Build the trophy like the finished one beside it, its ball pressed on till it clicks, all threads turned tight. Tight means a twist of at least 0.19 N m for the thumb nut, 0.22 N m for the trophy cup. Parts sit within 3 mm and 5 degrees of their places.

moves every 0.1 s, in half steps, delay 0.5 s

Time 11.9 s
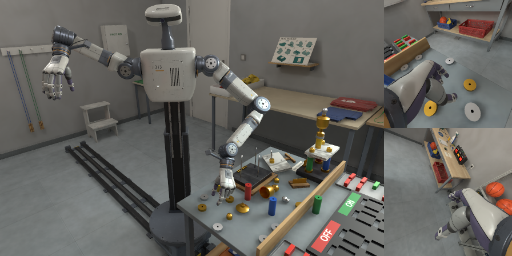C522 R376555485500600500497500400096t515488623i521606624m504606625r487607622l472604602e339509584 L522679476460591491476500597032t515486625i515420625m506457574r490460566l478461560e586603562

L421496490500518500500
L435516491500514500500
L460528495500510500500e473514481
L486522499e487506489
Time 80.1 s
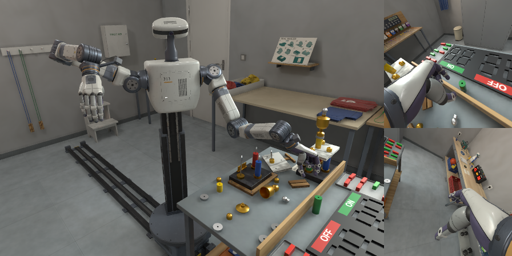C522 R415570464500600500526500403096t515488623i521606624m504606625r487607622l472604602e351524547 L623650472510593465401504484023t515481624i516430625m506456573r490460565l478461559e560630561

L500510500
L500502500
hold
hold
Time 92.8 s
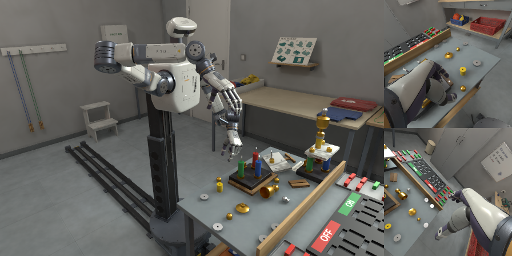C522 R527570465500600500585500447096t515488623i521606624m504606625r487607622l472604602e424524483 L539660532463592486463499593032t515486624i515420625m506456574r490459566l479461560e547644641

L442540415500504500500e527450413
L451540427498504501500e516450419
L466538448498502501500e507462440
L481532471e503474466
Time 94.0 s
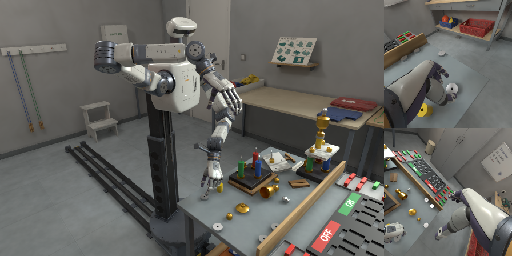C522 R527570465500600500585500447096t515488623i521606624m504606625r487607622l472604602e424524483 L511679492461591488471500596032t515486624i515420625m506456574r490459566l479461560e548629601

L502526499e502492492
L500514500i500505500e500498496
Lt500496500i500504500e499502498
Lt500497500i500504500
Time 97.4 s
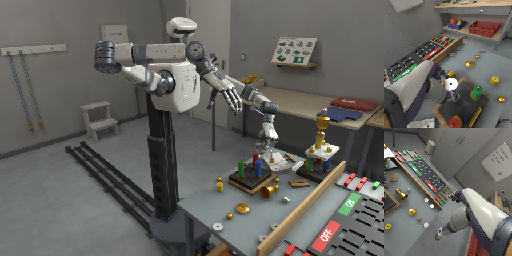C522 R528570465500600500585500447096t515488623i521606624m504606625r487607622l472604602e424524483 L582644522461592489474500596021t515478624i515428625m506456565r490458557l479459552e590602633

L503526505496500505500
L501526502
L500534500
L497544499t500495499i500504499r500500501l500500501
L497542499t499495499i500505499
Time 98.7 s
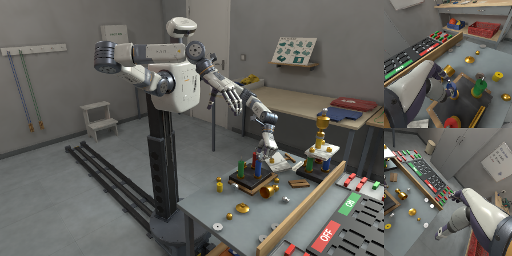C522 R527570465500600500585500447096t515488623i521606624m504606625r487607622l472604602e424524483 L582657522458590487474502596007t515469623i516437624m507456564r490458558l478459553e586609634

Lt500495500i500507500
Lt500500499i500507499
Lt501494498i501506498m500500499
Lt502489496i502510495m500500497r500500498l501499498
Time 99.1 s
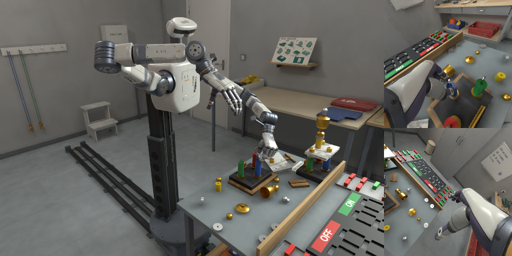C522 R527570465500600500585500447096t515488623i521606624m504606625r487607622l472604602e424524483 L582658523459590487474502596005t515468625i515438626m507457575r490460566l478461560e586609634

Lt502483495i502514494r500500497
Li502514494m500500497l501499497
L500500500i502513495m500500497r500500497l501500497
R500500500 Lm500500497r500500497
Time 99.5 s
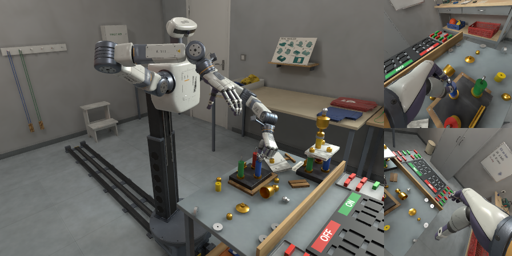C522 R527570465500600500585500447096t515488623i521606624m504606625r487607622l472604602e424524483 L582658523459590487474502596000t515464625i516444627m507457575r490460566l478461560e586609634

Lm500500497r500500497l500500498
Lm500500497r500500497l500500498
Rm500497500 Lm500500497l500500498
Ri498500500m500480498r500487501l500497502 Lm500500497r500499497l500499498
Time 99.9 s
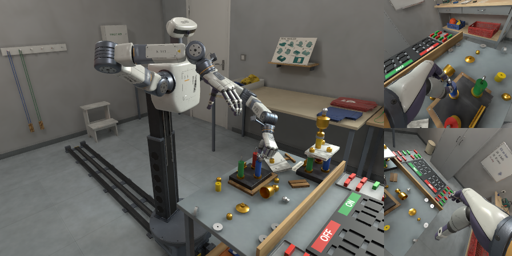C522 R528570465500600500585500447096t515488623i521606624m504606625r487607622l472604602e424524483 L582658523459590487474501596000t514464625i516446625m507457572r490460563l479460557e586609634

Ri496500500m500453483r500460494l502476507 Lm500500497l500499498
Ri495500500m502444459r502439468l506444494
Rm502459454r503448451l507438465 Lm500499498r499499499l500499498
Ri498500500m502483466r502474452l505460454
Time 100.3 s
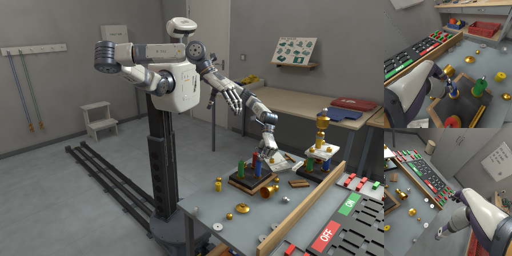C522 R528570465500600500585500447096t515488623i521606624m504606625r487607622l472604602e424524483 L582658523459590487474501596000t514464625i516446625m507456567r491460560l479460554e586609634

Rr501495473l502489463
Rr500500490l500501487 Lm500499499r500498499
Rl501500497 Lr500499499
R494496501497492499500r500500499l501500498 Lt502489496i502509496m500500501r500499501l500500501
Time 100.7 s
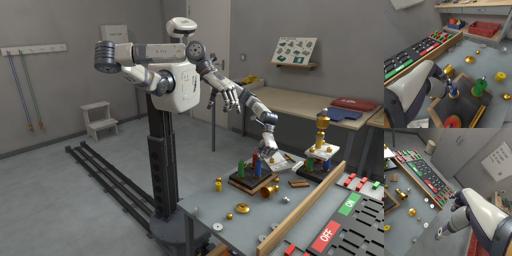C522 R528570465500600500585500447075t515488623i517605624m505552598r488553605l475563606e424524483 L582658523459590487474501596000t514464625i516446625m507456564r491459557l479459552e586609634

R485492502492478498500t500502501i500498501l500501497 Lt502502498i500495499m500499504r500501502l501501503
R471498502485460495500t500512501i499489501 Lt501514500i499483500m500502509r500501506l501502507
R458512503480446493500i499489501 Lt501517500i498480500m500502509r500502508l500502504
R452522504477438492500t500513501i500486501 L498486501t500516501i499483501
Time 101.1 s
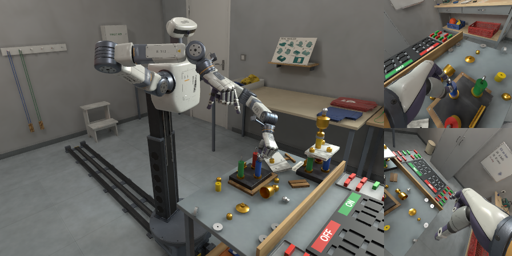C522 R528570465500600500585500447071t515488623i516605624m506543575r490540567l479538562e424524483 L582658523459590487474501596000t514464625i516446625m507455563r490458557l478458551e586609634

R455528505475438493500i500487500 L499466503t500508500i499493500r500501504l500500502
R457530506474438492500t500505499i500488500e505706481 L504444511502498499500t500502500m499500502r500500502
R456534507474434492500t500509500i500496500e524696498 L506422527502496496500
R449542504474432494500t500503500i500496500 L508414551503494494500l500500502
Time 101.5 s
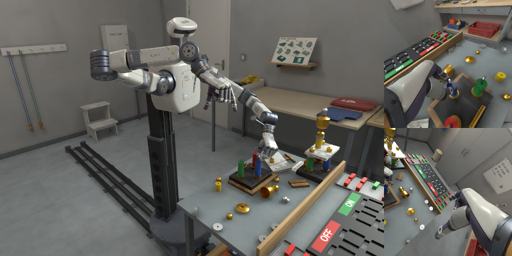C522 R525569466502600494592496460067t515490624i515602625m506543575r490540566l479539560e419531482 L582658523458590487474502596003t515466624i516441625m507455567r490458559l479460554e586609634

R447546505474430494500t501521498i502478497m500500498r500500498l501500499 L510420582504490491500
R446556506473432493500t500502500i500498500m500500499r501500500l501500500 L510446607507486489500
R447572505473432493500t500502499r500500501 L512470618509484488500
R451592503475436496500m500500501r500500501l500500501 L513490619509482488500
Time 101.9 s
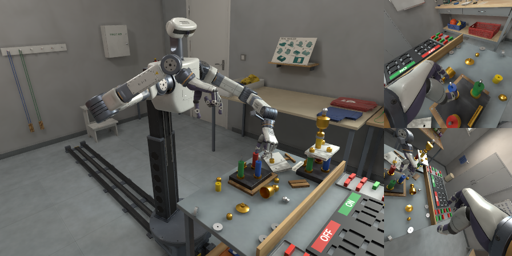C522 R514575466517596479598485513044t515504625i515583625m506543575r490540566l478539559e413569477 L582649524459591487473501596025t515481624i515425625m506457574r490460566l478460558e588606636

R456610500477442497500e485566555 L515502623509482488500e487470614
R462622499482450497500t500499500e465546559 L515504623510484485500e478464614
R469628499486462496500e467540558 L513506624510484485500
R478628501490474499500 L512506622509482488500
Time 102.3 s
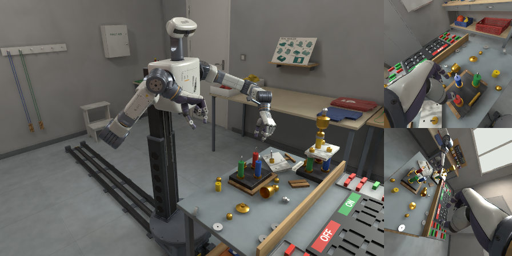C522 R506584467534590474581486556023t516518624i516570624m506543573r490540565l479539559e418600482 L584635540466593487466500594024t515481624i515425625m506457574r490460566l478461559e593598651

R487632501493482500500 L515506623509482488500
R493628500496490500500 L516506620510484485500
R497632499497494502500 L516510620510484485500
R497628499 L513512615509484488500
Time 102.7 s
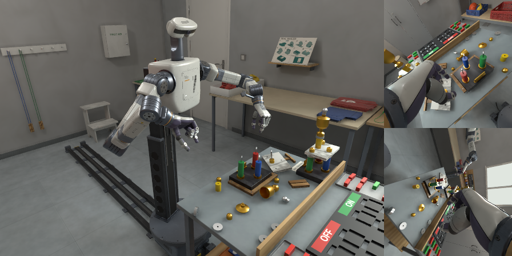C522 R497609467550583477547496588034t515512624i515581625m506543574r490540566l479539560e415615494 L588635569480597490452499588024t515481624i515425625m506457574r490460566l478460559e590592676

R497628499 L511516604509484488500
R500626500 L510522582507488489500
R502616499 L507526553503494494500
R502600499 L505522529503496498500
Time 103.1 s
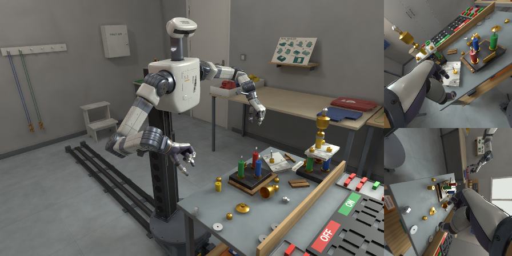C522 R494634467554582480537499593035t515512624i515581625m506543574r490540566l479539560e412625506 L591636592489599494442499582024t515481624i515425625m506457574r490460566l478460559e579583698

R500572500
R500544500 L501504502
R500518500 L500500500
hold
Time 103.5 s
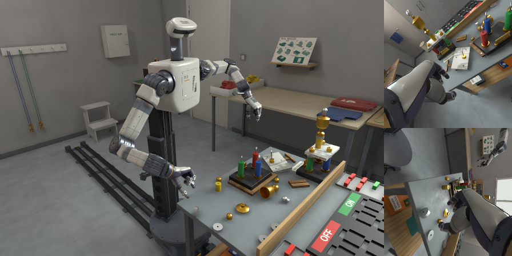C522 R494664467554582480535500594035t515512624i515581625m506543574r490540566l479539560e413631514 L593640616500600499433501574024t515481624i515425625m506457574r490460566l478460559e567571713

hold
hold
hold
hold
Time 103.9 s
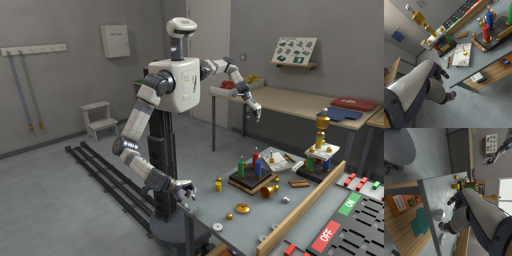C522 R494678467553582480536500593035t515512624i515581625m506543574r490540566l479539560e416634517 L594642618500600500432500573024t515481624i515425625m506457574r490460566l478460559e565569715

R499500498
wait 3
R510516497
R521532493
R525538491501502497500
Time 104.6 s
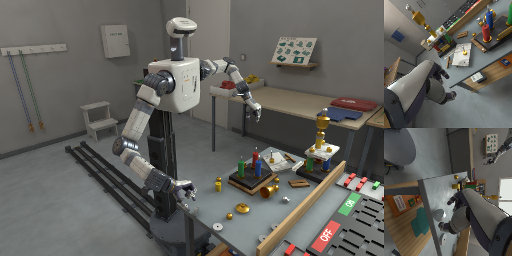C522 R494678467553582480536500593035t515512624i515581625m506543574r490540566l479539560e416634517 L594642618500600500432500573024t515481624i515425625m506457574r490460566l478460559e565569715

R521532493t500506500i500495500
R513522495
R506510499i500495500
R502504499t500504500i500495500
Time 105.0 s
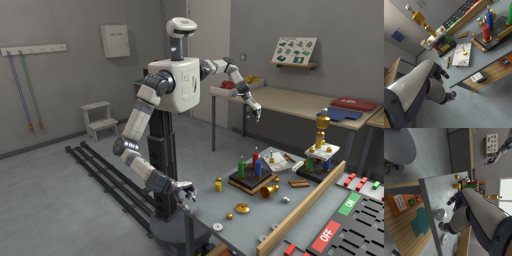C522 R495680467553582480536500593035t515512624i515581625m506543574r490540566l479539560e417634517 L594642618500600500432500573024t515481624i515425625m506457574r490460566l478460559e565569715

Rt500503500i500495500
R500500500t500503500i500495500
Rt500503500i500494500
Rt500504500i500494500
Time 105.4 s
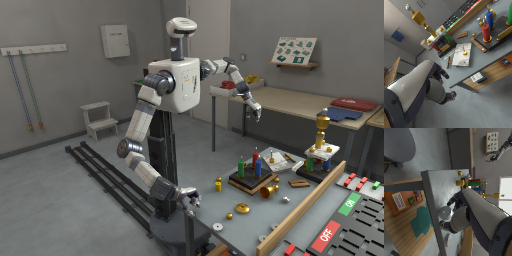C522 R499686465554582479536499593028t515517624i515577626m506543574r490540566l479539560e421636516 L594642618500600500432500573024t515481624i515425625m506457574r490460566l478460559e565569715

Ri500497500
R500496500t500504500i501495499m500500499r500500499l500500499
R501478502501500502500t500509498i501490497m500500497r500500497l500500497
R505454504504502502500t501514497i502485496l501500497
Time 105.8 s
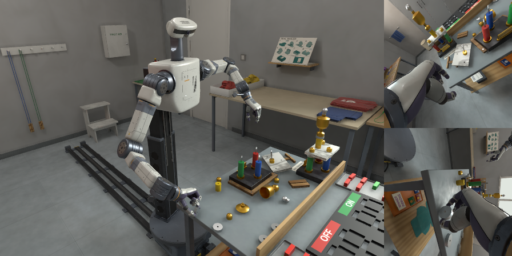C522 R499686465554582479536500593023t516520624i515572626m506543574r490540566l479539560e422636516 L594642618500600500432500573024t515481624i515425625m506457574r490460566l478460559e565569715

R517430513511508507500m500500497r500500497
R531414526519514512500t501516497i502486497m500500497r500500497l501501497
R552414542531522522500m500500497
R568422555543528526500m500500497r500500497e544506477
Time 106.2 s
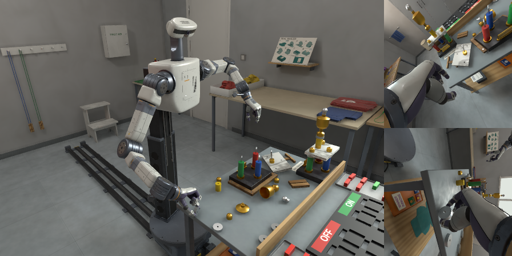C522 R499686465554582479536499593020t516521625i515570626m506543574r490540566l479539560e422636516 L594642618500600500432500573024t515481624i515425625m506457574r490460566l478460559e565569715

R580436563549532530500t501515497i501485496m500500497r500500497l500500498e562512479
R583450565551534533500e568514482
R582460566554536534500t501514497m500500497r500501497l500500498
R582466566554536534500
